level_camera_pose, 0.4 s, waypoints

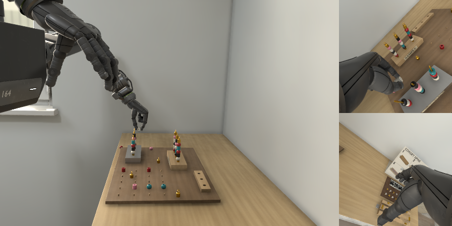R -137 39 416, 0 100 0, 100 0 -9, 81, tips 13 -10 103, 18 89 104, 3 90 105, -11 90 102, -24 88 86. L -118 282 1080, -4 100 -8, -100 -3 9, 2, tips 12 -29 105, 13 -50 106, 6 -37 57, -8 -34 51, -18 -34 46. Base. Camera 416, 1 20 98, 100 -3 0
R466510354500600500600500491081t500500500i500500500m500500500r500500500l500500500 L470570520496600492400497509002t500500500i500500500m500500500r500500500l500500500 B500500500

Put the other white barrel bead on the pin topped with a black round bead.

L470566520496600492400497509000t502495498i501506498
